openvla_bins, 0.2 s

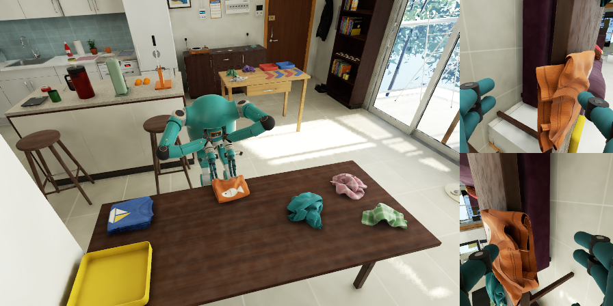R -94 136 1480, 23 90 -37, -8 40 91, 88, tips 0 -53 146, 12 52 147, -12 52 147. L 26 117 1498, 17 91 -38, 7 -40 -92, 97, tips 0 58 146, 12 -56 147, -12 -56 147. Base. Camera 959, -5 -82 -58

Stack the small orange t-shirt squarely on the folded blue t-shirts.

130 134 120 128 128 128 177 128 128 128 128 128 128 128 128 128 130 134 121 128 128 128 197 128 128 128 128 128 128 128 128 128 128 128 128
